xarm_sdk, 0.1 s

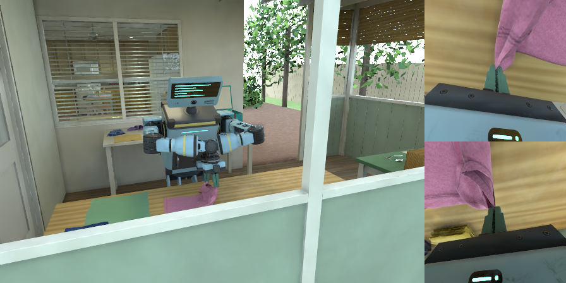R 553 -6 941, 17 4 -98, -1 100 4, 3. L 335 14 878, 0 0 -100, -13 -99 0, 3. Base. Camera 1818 -474 1547, -91 32 -26, 34 94 -2
right.set_servo_cartesian([553.2, -5.6, 940.9, 177.6, 9.9, -179.6])
right.set_gripper_position(21)
left.set_servo_cartesian([334.8, 14.2, 878.0, 180.0, -0.2, -7.4])
left.set_gripper_position(19)
base.move(0.0, 0.0, 0.0)

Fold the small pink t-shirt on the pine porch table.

right.set_servo_cartesian([553.0, -3.3, 937.9, 178.0, 10.2, -179.6])
right.set_gripper_position(32)
left.set_servo_cartesian([334.4, 15.1, 876.0, 179.7, 0.2, -6.9])
left.set_gripper_position(18)
base.move(-0.1, 0.0, 0.0)
